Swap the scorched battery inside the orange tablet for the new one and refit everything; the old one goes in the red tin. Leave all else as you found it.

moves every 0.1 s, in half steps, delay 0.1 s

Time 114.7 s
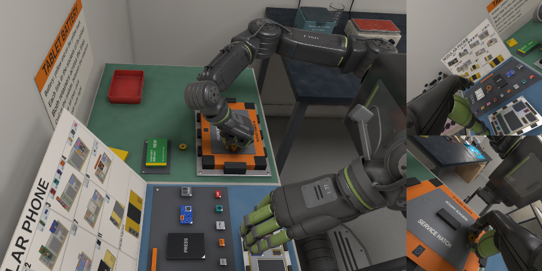C547 R534668397500600498593500536012t515532624i524559626m506558625r490543556l478542551e550612448 L541617308500600500600500504096t515512623i521394624m504394625r487393622l472396602e606607258

R504492502504450502500e500480467
hold
hold
R502494503501500502500
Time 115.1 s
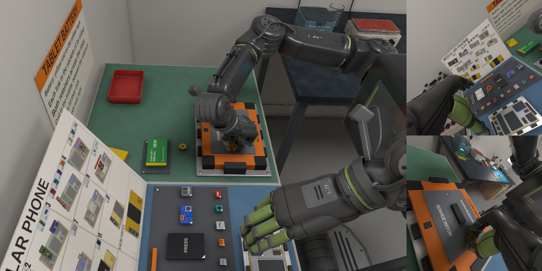C547 R534668397501600499583500555012t515532624i524559626m506559625r490543556l478542551e550610444 L541617308500600500600500504096t515512623i521394624m504394625r487393622l472396602e606607258

hold
Rt500511497i499492498m500497499
R502496503t500501500i500499500m500499500
R502498503501508502500t500498500i500502500m500502500
R501500502501522502500t500496500i499504500m500504500
R501500502501546502500t500495499i500508499m500508499r500499502l500499501
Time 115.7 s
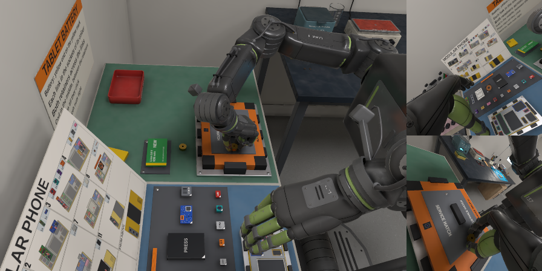C547 R534668397501600499586500551016t515529625i524561626m506560625r490543556l478542551e550610445 L541617308500600500600500504096t515512623i521394624m504394625r487393622l472396602e606607258

R501498502501578502500t500495500i499507499m500507500r500498504l500498504e503502536
R500498503500600500500t500499500i500504499m500504500r500496505l501497504
R500498503500606500500r500498506l501499505e512502574
R502498503500606500500i500499500r500500504
